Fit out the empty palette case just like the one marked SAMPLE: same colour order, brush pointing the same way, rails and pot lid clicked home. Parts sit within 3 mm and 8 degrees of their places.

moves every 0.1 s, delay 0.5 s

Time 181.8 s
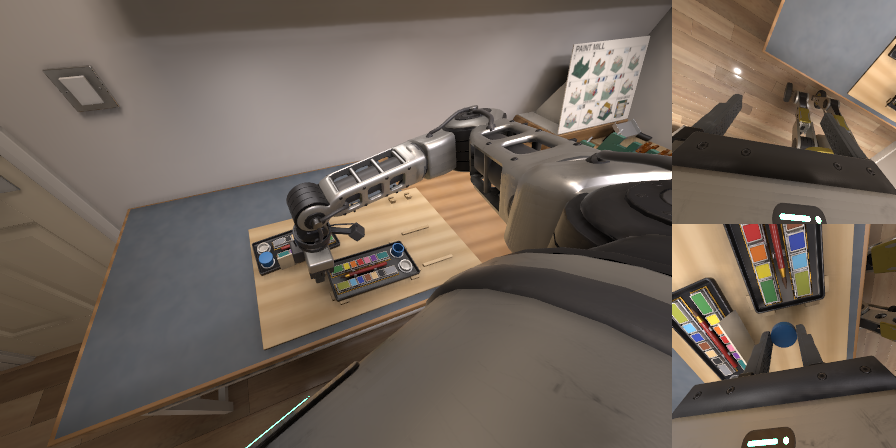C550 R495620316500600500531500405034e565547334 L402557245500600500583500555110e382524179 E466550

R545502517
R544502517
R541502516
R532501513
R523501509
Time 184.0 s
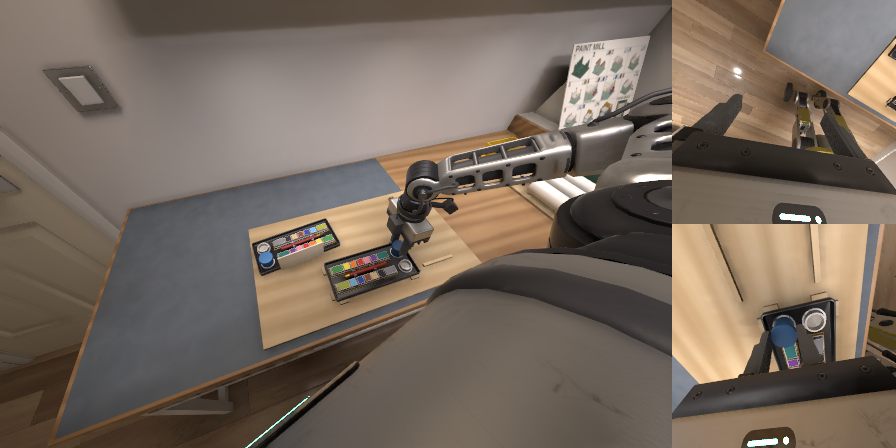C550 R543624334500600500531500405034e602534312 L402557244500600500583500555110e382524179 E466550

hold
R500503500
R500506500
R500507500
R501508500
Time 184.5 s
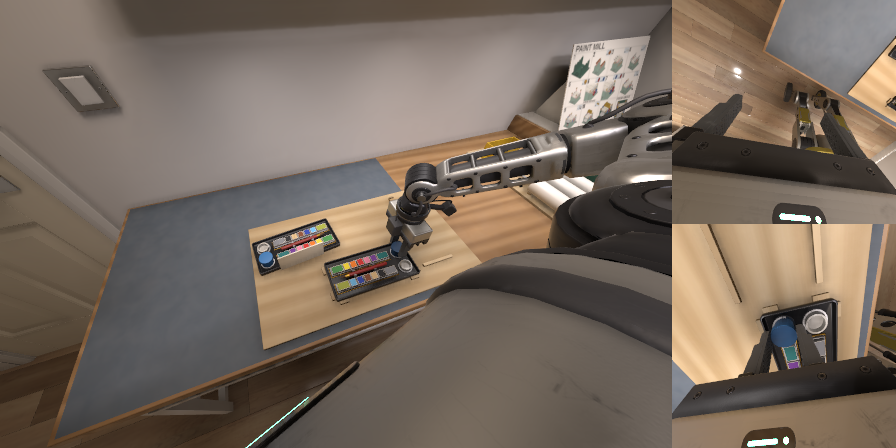C550 R543625334500600500531500405034e602535313 L402557244500600500583500555110e382524179 E466550

R500508500
hold
hold
R500504500
R501501500500500500510
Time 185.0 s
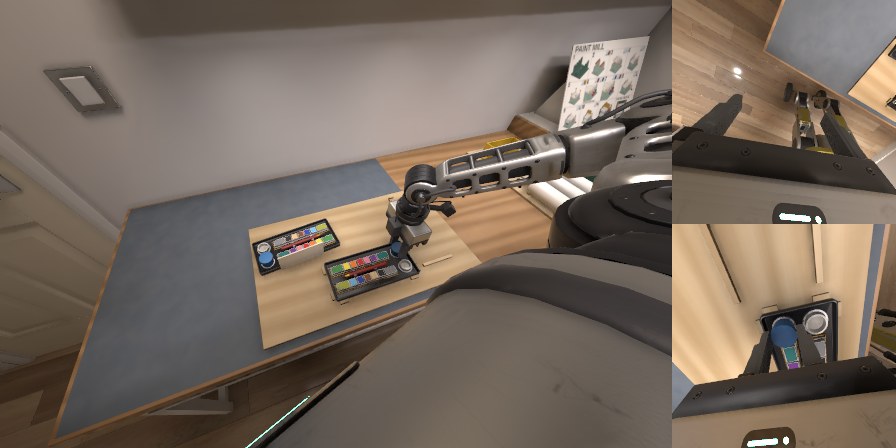C550 R543626334500600500531500405034e601535313 L402557245500600500583500555110e382524179 E466550

R500500500500500500507
hold
R500500500
hold
hold
R500497500
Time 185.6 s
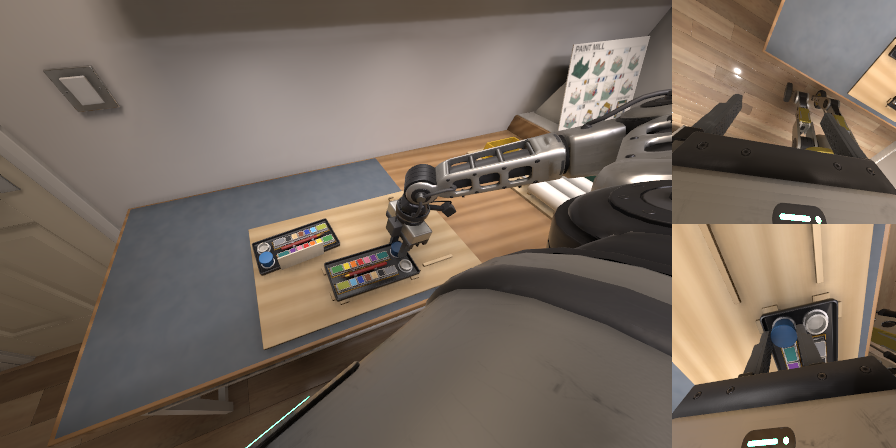C550 R543626334500600500531500405044e602535313 L402557245500600500583500555110e382524179 E466550

R500491500
R499481499
R497472498
R490467495
R481465492500500500540
R471467487499500500540
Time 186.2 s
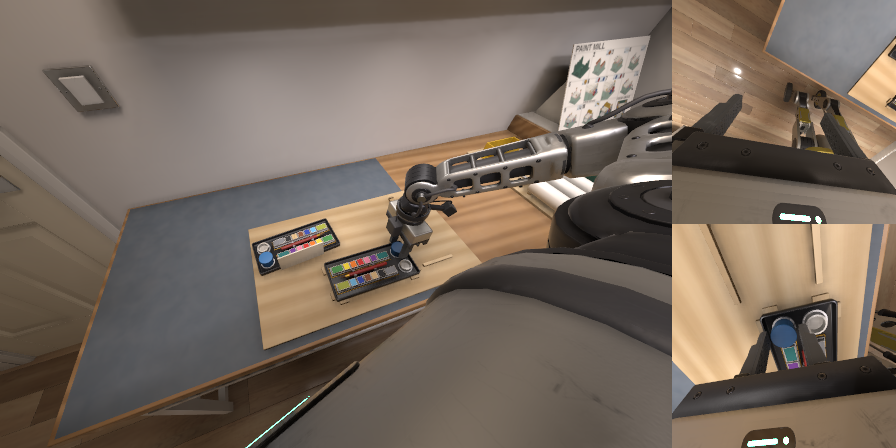C550 R543624334500600500531500405041e602534312 L402557245500600500583500555110e382524179 E466550

R463471483499500500534
R459481481e473505528
R459491481e467505530
R464497484e467506526
R472500487e470505520
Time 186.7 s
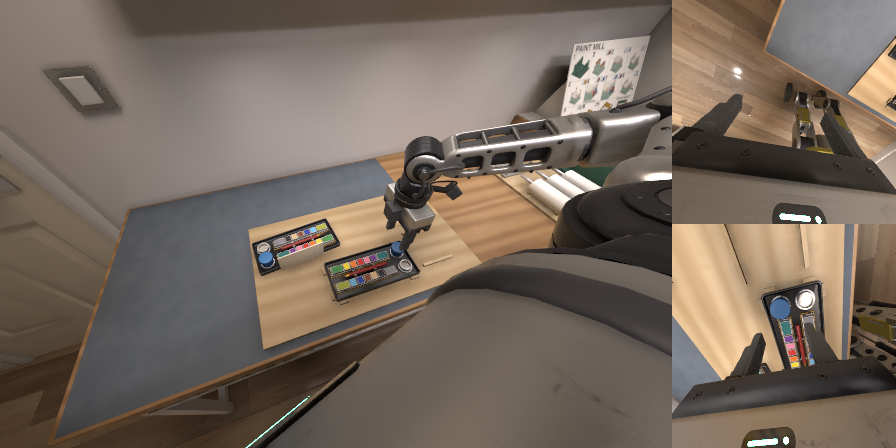C550 R535607330500600500531500405081e602533312 L402557245500600500583500555110e382524179 E466550

R482501492
R491500496
R497500498
hold
hold
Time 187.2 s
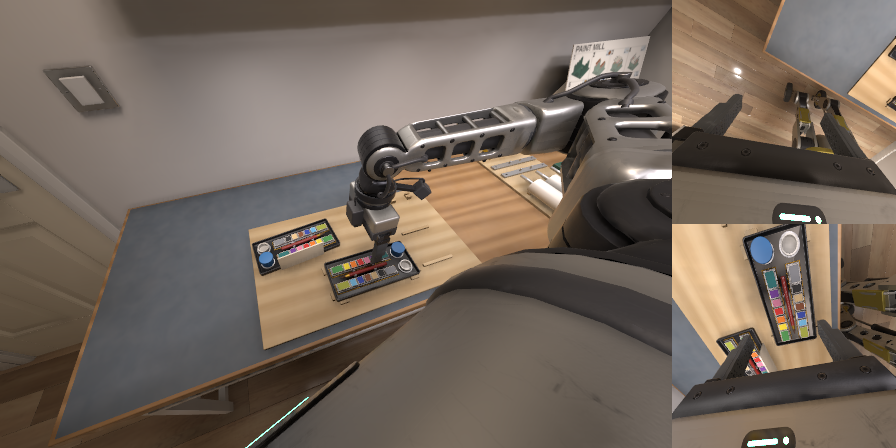C550 R513603321500600500532500405090e584537327 L401558243500600500583500556110e382525177 E466550

hold
hold
hold
hold
hold
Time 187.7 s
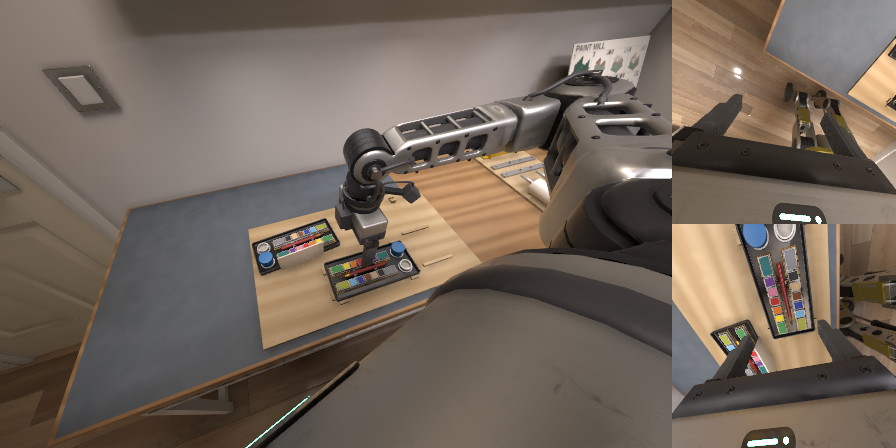C550 R513601320500600500531500405090e584536328 L402556245500600500583500555110e382524179 E466550

hold
hold
hold
hold
hold
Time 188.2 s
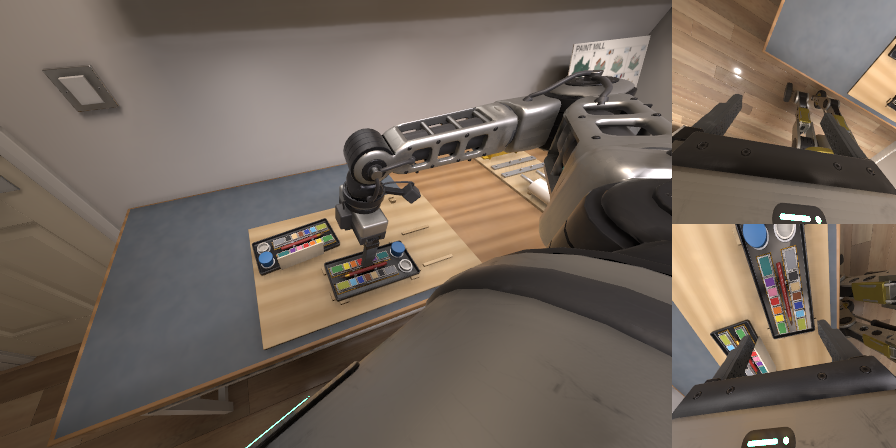C550 R513601320500600500531500405090e584536328 L402556245500600500583500555110e382524179 E466550

done
